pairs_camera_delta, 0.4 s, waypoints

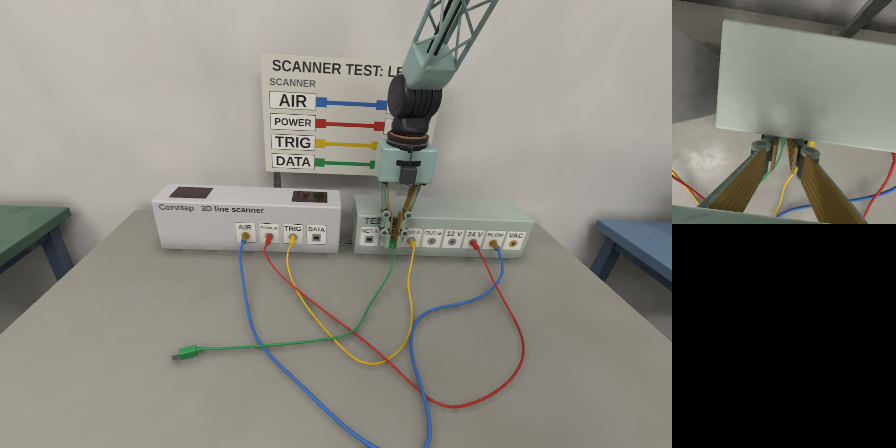R 143 35 854, -5 87 48, 100 3 5, 15. Camera 507, 5 -87 -49

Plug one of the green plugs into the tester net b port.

position x=+0 y=+0 z=+0 grip=+15
